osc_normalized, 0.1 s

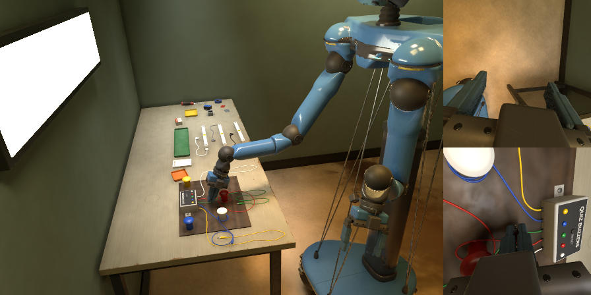R 697 -149 802, 40 5 -91, 92 -2 40, 7. L 339 431 938, 31 26 -91, 93 -27 24, 94. Base. Camera 856 1098 1706, -16 -87 -46, -97 22 -7

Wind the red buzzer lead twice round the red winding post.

[-0.063, 0.078, 0.011, -0.049, -0.011, 0.110, 1.00, 0.000, 0.000, 0.000, 0.000, 0.000, 0.000, -1.00, 0.000, 0.000, 0.000]
